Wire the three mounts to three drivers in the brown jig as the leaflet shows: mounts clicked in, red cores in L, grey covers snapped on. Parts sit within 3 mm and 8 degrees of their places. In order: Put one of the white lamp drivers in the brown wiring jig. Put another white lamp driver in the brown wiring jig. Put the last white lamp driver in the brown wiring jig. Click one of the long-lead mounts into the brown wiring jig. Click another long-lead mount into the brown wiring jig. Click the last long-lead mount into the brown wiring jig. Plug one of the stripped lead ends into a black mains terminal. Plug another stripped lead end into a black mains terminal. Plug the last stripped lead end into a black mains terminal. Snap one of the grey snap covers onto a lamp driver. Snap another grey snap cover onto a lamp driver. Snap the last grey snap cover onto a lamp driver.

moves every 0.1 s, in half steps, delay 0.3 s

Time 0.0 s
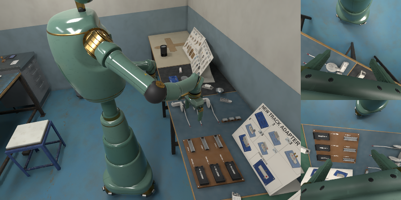C538 R551690449499600499458500591110e502611402 L490710542500600500457500590110e419649553

hold
L495500522
L485502555
R498498502 L476506587
L471506613
L468506625
L468506627
L468506627e474488575
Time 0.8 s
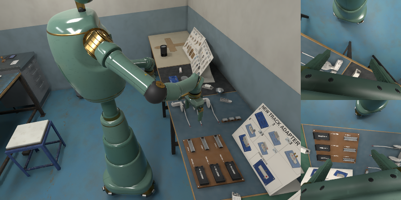C538 R551690449499600499458500591110e502611402 L486711556500600500457500590110e416650558

L468506627
L468506627500500500500
L468506625
L468506625
L468506625500500500500
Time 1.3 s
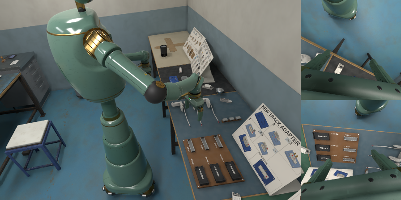C538 R551690449499600499458500591110e502611402 L477713592500600500457500590110e408648578

L471504617
L473504605
L478502587
L483502565
L490500544
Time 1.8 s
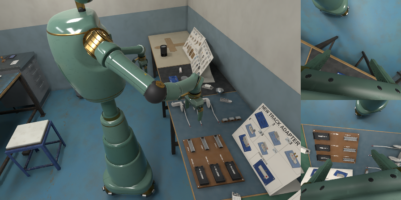C538 R551690449499600499458500591110e502611402 L469714626500600500457500590110e407641593

L493500526
L495500512
L498500504
hold
hold
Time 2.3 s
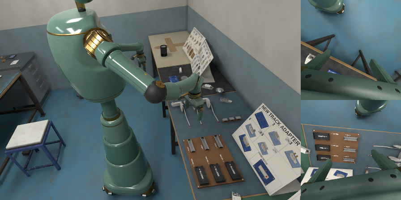C538 R551690449499600499458500591110e502611402 L465715640500600500457500590110e410636600

hold
R502500502
R504504506500500496500
R507508514502500492500
R511512523503498488500
R517514529503498486500
R520516537505496482500
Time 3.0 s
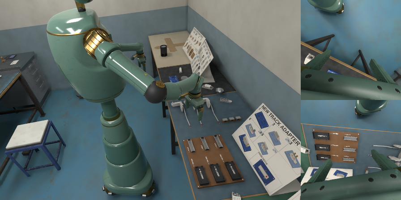C538 R551690450500600499458501591110e503611402 L465715640500600500457500590110e410636600

R522516545507494478500e501514516
R526516553509494474500e503514518
R529512563511492470500e501518522
R531508572513488469500e499520526
R534500578514484465500e499520526
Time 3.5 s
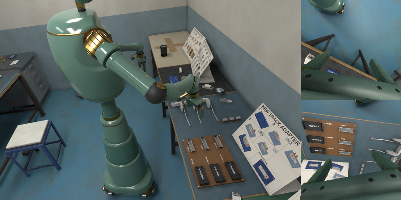C538 R556695459515599504455503589110e503615406 L465715640500600500457500590110e410636600

R536492582516478461500e499520526
R536484584516474459500e499518524
R534474584516470457500e501514524
R532464584514466455500e501512522
R528454583510460450500e501508520
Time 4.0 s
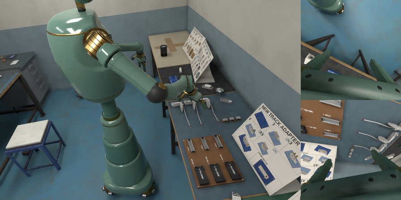C538 R565696479542588520445508583110e503620414 L465715640500600500457500590110e410636600

R520452581506454450500e503506520
R510450579504450450500e503504518
R496454576500446452500e503504516
R481462573494440454500e505502516
R465474570490438455500e505500518
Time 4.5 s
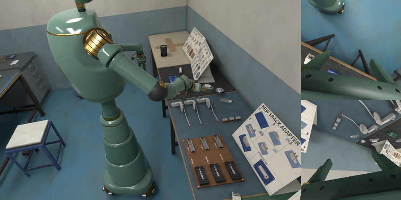C538 R573687502563562547426528561110e504623421 L465715640500600500457500590110e410636600

R451486564486436457500e505500518
R439504553482434461500
R432520539476434467500
R429534525471436471500e507498518
R432548507467438472500e501504518
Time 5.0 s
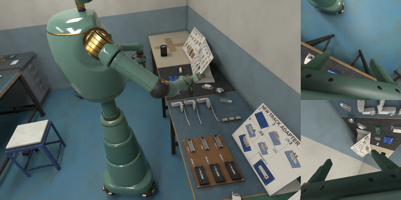C538 R567679523548541578424564513110e506623426 L465715640500600500457500590110e410636600

R438558491463440476500e505500518
R445562477459444478500e507496518
R456564462457448480500e507496516
R468564448455452482500e507496516
R479560439455458484500e505496516
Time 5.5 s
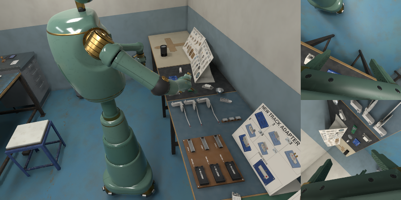C538 R548689528510556582455576454110e507623431 L465715640500600500457500590110e410636600

R491552436455462484500e505494516
R499546432457466486500e505496516
R507538432459472486500e505496514
R513528435461478486500e505496512
R515520437463482488500e504498510
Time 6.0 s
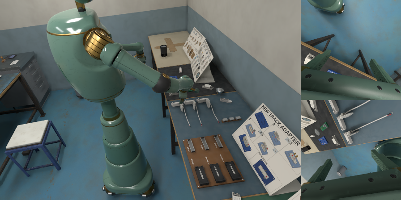C538 R540706514492585552496552415110e508622435 L465715640500600500457500590110e410636600

R517514443466484490500e503496512
R518510451470488491500e503496512
R516506459476490491500e504498508
R513502469482492493500e502498506
R511500476486494495500e502498506
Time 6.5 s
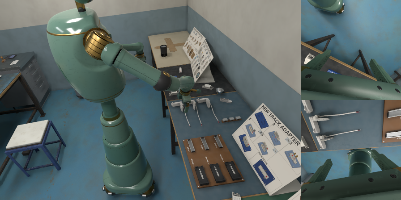C538 R543714496495598517520518404110e509621438 L465715640500600500457500590110e410636600

R507498484490496498500e502500504
R504498492
hold
hold
hold
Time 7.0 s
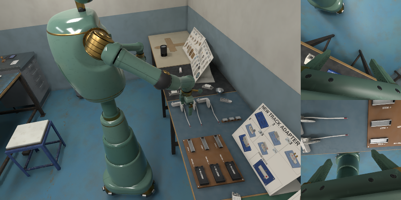C538 R547715488500600501527501404110e510621439 L465715640500600500457500590110e410636600

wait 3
Re504504492 L500498500e494510502
Le492516504
R498498498
Re504506490 Le494514502
Re507510488 Le490520504
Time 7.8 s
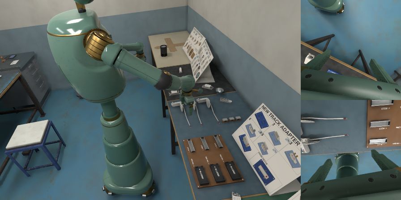C538 R547715488500600500527500404110e510621439 L465715640500600500457500590110e410637600

Re507512488 Le490522504
Re506510490 Le492520504
Re507512488 Le492522504
Re507514488 L498498500e492524506
Re509514488 Le490526506
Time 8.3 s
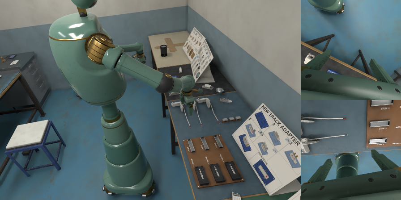C538 R547715488500600500527500404110e512624436 L465715640500600500457500590110e407642601

R500498500e509514486 Le492528506
Re509516486 Le494528506
Re509516486 Le494528508
Re509516486 Le494530508
R498498500498500500500e509518486 Le494532508
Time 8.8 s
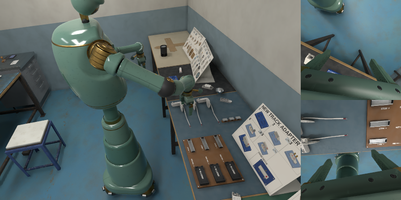C538 R547715488500600501527501404110e514627432 L465715640500600500457500590110e405649602

Re509518486 Le494534510
Re509520486 Le496534510
Re509520486 Le496532510
Re509518486 L500498502e497532512
Re509520488 Le497532512
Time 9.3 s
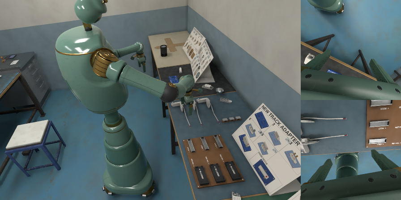C538 R547715488500600500527500404110e516632428 L465715640500600500457500590110e403657604

Re509520488 Le497532512
Re509520488 Le497530514
R498500498e509522488 Le497530514
Re509522488 Le497528516
Re508522490 L498500502e497526518
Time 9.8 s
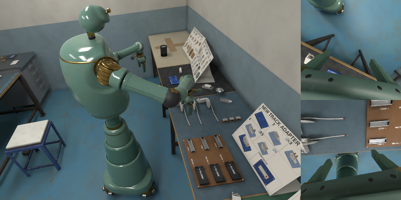C538 R547714488500600500527500404110e519638425 L465714640500600500457500590110e401666607

Re508520490 Le497526518
Re508520492 Le497524520
R500500500500500500500e508522492 Le497520522
Re508522492 L500498500500500500500e497518522
Re508522492 Le497516522
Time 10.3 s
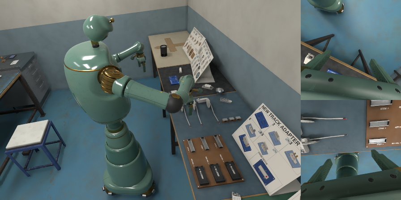C538 R547714488500600500527500404110e521644422 L465714640500600500457500590110e400674612

R498500498e508522494 Le497514524
Re508522494 Le495512526
Re508522494 L498500502e495510526
Re508522496 Le497508524
Re508522496 Le497508522
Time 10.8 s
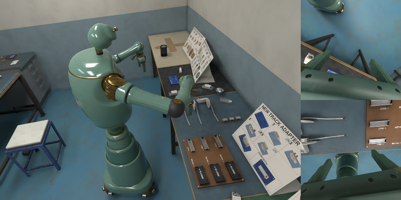C538 R547715488500600500527500404110e523650420 L465714640500600500457500590110e400679618

Re508522496 Le497508522
Re510522498 Le497506522
R498500500e510522498 Le497506522
Re510522498 Le499506520
Re510522498 Le499506518
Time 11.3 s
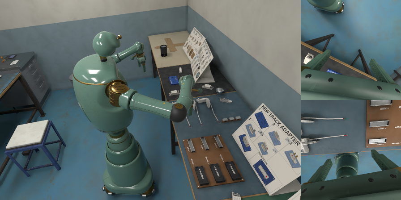C538 R547714488500600500527500404110e526656419 L465714640500600500457500590110e398682625

Re510522498 Le499506518
Re510524500 Le499508518
Re510524500 Le501508516
Re510522500 L500500500e501508514
Re508518500 Le501506512
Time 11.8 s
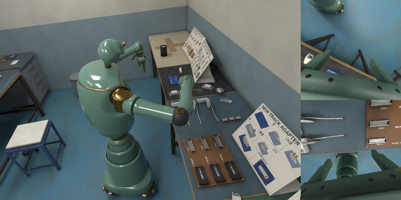C538 R547714488500600500527500404110e528662418 L465714640500600500457500590110e398683630

Re508516500 Le502506510
R498502500e508516500 Le502506508
Re506516500 Le502506508
Re506512500 Le502506506
Re506512500 Le502506506
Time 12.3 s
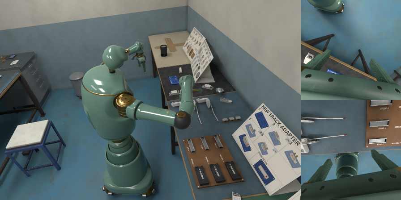C538 R547714488500600500527500404110e531668418 L465714640500600500457500590110e398685634

Re506512500 Le502506504
Re504510500 L500502500e502506504
Le500502504
R500502498
Re502506500 Le502506502
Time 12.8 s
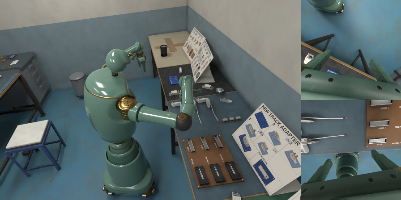C538 R547715488500600500527500404110e532672418 L465715640500600500457500590110e399687636

hold
hold
hold
R498500500
hold
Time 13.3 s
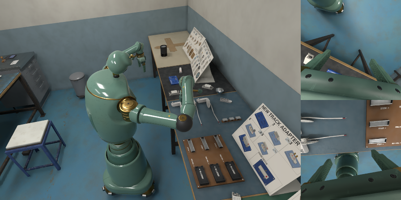C538 R547715488500600500527500404110e533673418 L465715640500600500457500590110e399688637

hold
hold
B501501500
B503503500
B506506500
B509508500
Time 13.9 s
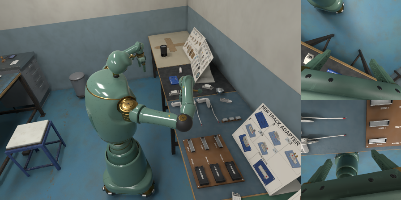C538 R547715488500600500527500404110e533673418 L465715640500600500457500590110e399688636

B512510499
B515513499
B517516499
B519518499
B521519499
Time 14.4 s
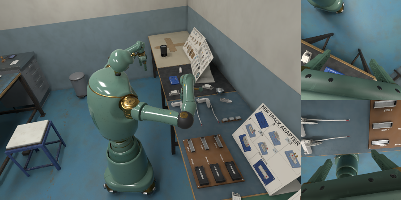C538 R550715493500600500527500404110e535673423 L468715646500600500457500590110e401688641

B522520499
B524522499
B525523499
B526523499
B526524499
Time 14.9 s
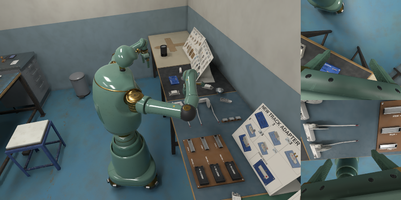C538 R556715507500600500527500404110e541673436 L475715660500600500457500590110e408688655

B526524499
B526524499
B525523499
B524522499
B523521499
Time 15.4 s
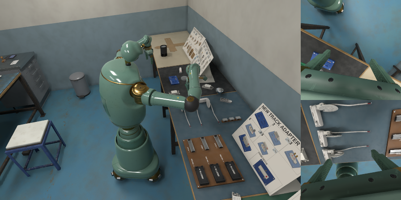C538 R563715525500600500526500404110e548673454 L483715678500600500458500591110e416688673

B522520499
B520518499
B518516499
B516514500
B513512500
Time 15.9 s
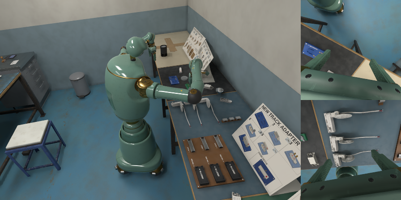C538 R570715540500600500526500403110e555673470 L490715694500600500458500591110e423688690

B510510499
B507507499
B504504500
hold
hold
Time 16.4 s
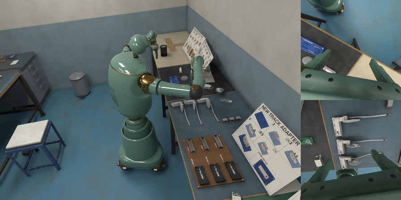C538 R574715549500600500526500403110e559673479 L495715703500600500458500591110e428688700

R496500502500500500460
R481510523500500500460
R464522551500502500463
R450534572500504500500
R437540586500504500500
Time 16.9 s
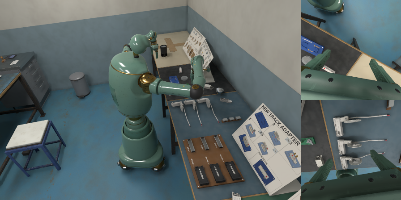C538 R574715551500600500526500403090e559673481 L495715704500600500458500591110e429688701

R433542592500504500500
R433544594502506500500
R433544594502506500500
R433544594500506500500
R435552590500506500500
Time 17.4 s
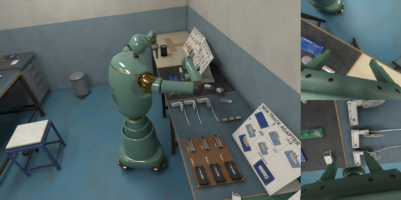C538 R558726573500600499522499403068e565680500 L495715704500600500458500591110e429688701

R441558584502506500500
R454564567
R467566547502502498500e481538547
R479560529e485530528
R490550516e490526512
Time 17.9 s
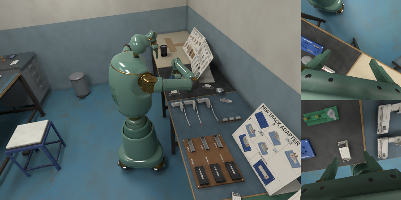C538 R541740598500600499517499401068e564691528 L495715704500600500458500591110e429688701

R496534506
R498518502
R500506500
hold
hold
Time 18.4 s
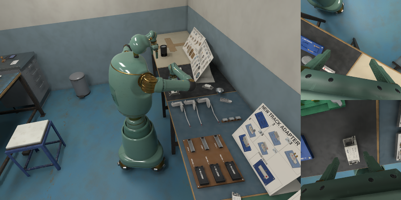C538 R536754604500600499516499401068e560699536 L495715704500600500458500591110e429688701

R498520494500502502490e500504492
R498540490500504502500e498510490
R500540492502504500500e496514492
R500532496
R498522498
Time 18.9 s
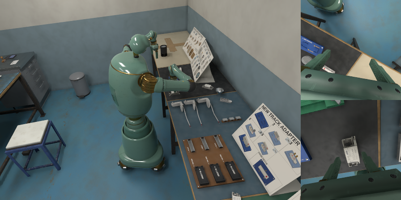C538 R536758603500600499515499401058e560700535 L495715704500600500458500591110e429688701

R498512500
R500504500
hold
R500500498500500500462
hold
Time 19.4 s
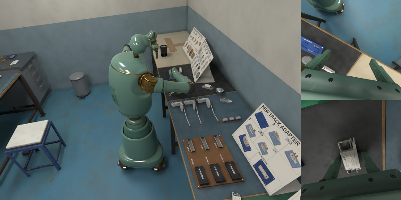C538 R536764602500600500514500401058e559703534 L495715704500600500458500591110e429688701

hold
hold
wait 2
R500464496
R500428488
R503408462500508500500
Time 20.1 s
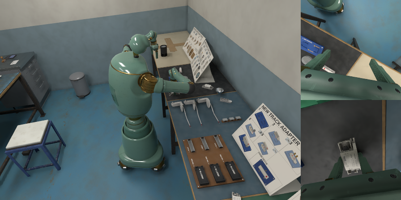C538 R536764602500600500514500401039e559703533 L495715704500600500458500591110e429688701

R504404434500516500500
R507422406500522500500
R510448386500524502500
R512472374500524502500
R512490370498526500500
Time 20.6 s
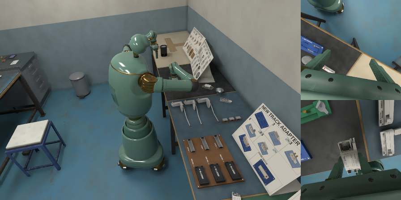C538 R537744592500600502506502400039e564693526 L495715704500600500458500591110e429688701

R512498368498528500500
R510500368500528500500
R512500372500528500500
R509500416498520502500
R503500468
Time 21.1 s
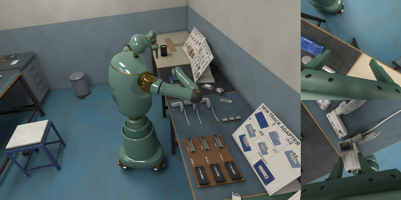C538 R541739557501600502481503402039e562689491 L495715704500600500458500591110e429688701

R500500496498502500500
hold
hold
hold
hold
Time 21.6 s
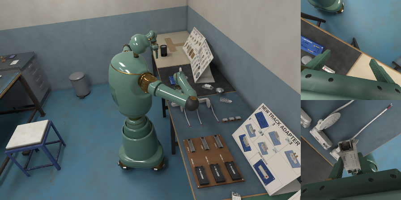C538 R542739543500600502470502405039e552687470 L495715704500600500458500591110e429688701

R529498477500504500500
R560498452502510500500
R578498428502518500500
R587498411500522498500
R575500396500524498500
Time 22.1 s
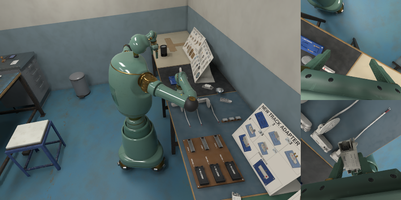C538 R547739539500600502467502406039e550686468 L495715704500600500458500591110e429688701

R554500382500528498500
R528498373500530498500
R506498368500530498500
R494498368500530498500
R490498368502530498500e395462467
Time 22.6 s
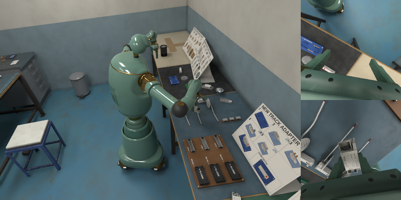C538 R566739511501600503446503416039e532678449 L495715704500600500458500591110e429688701

R488500368502530498500e403472477
R488500368500532498500e418476487
R488500368500532500500e432480494
R488500368500532500500e446484498
R488498368498532498500e454492499
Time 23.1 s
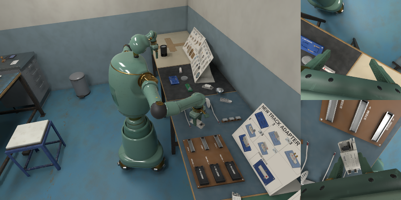C538 R564739474504600504424506435039e503667438 L495715704500600500458500591110e429688701

R488498368498530498500
R488500368500530498500
R488502368500530498500
R490504368498528498500e506512498
R490512372498524500500e522524497
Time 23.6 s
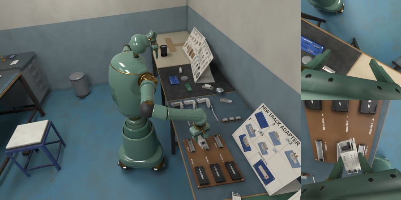C538 R561739437507600503408507461039e488663437 L495715704500600500458500591110e429688701

R491530390498520500500
R495546412498518500500
R498552442498512498500
R499552470498506498500
R500538488498502500500
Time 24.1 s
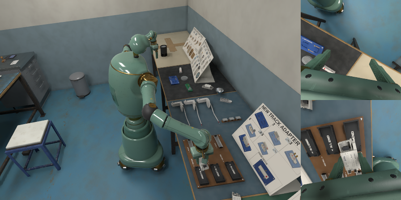C538 R558744403508600502402508484039e492668436 L495715703500600500458500591110e429688701

R502520498
R502508500
hold
hold
hold
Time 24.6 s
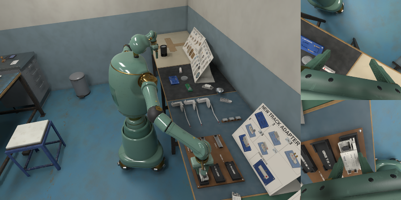C538 R557754396509600501401509488039e498673436 L495715704500600500458500591110e429688701

hold
R498502500498502500500
R496506498
R496508498
R498508498
R500506496
R500502494
